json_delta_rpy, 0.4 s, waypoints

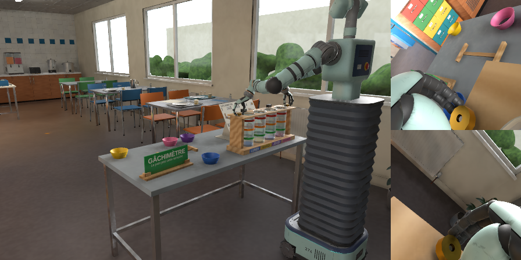R 443 -137 264, 0 -1 -100, -16 -99 1, 35, tips 12 16 105, 18 63 106, 3 63 105. L 450 393 264, 0 0 -100, -41 -91 0, 36, tips 13 -15 105, 17 -63 105, 4 -64 105. Base. Camera -754 1767 621, 74 -62 -25, -64 -77 -1

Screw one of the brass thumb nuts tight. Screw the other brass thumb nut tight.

{"right": {"position": {"x": 0.1, "y": -0.6, "z": -0.2}, "rotation": {"roll": 0.1, "pitch": 0.0, "yaw": -0.1}, "grip": 0.12, "thumb": {"thumb_x": 1.0, "thumb_y": 8.7, "thumb_z": -0.9}, "index": {"index_x": 0.0, "index_y": -8.3, "index_z": -1.0}, "middle": {"middle_x": 0.0, "middle_y": -5.6, "middle_z": -1.0}}, "left": {"position": {"x": 0.1, "y": -0.8, "z": 0.1}, "rotation": {"roll": 0.1, "pitch": 0.1, "yaw": 0.0}, "grip": 0.28, "thumb": {"thumb_x": 0.1, "thumb_y": -6.4, "thumb_z": 0.0}, "index": {"index_x": 0.0, "index_y": 6.8, "index_z": 0.0}, "middle": {"middle_x": 0.0, "middle_y": 6.8, "middle_z": 0.0}}, "base": {"forward": 0.0, "left": -0.1, "turn_left": 0.0}}
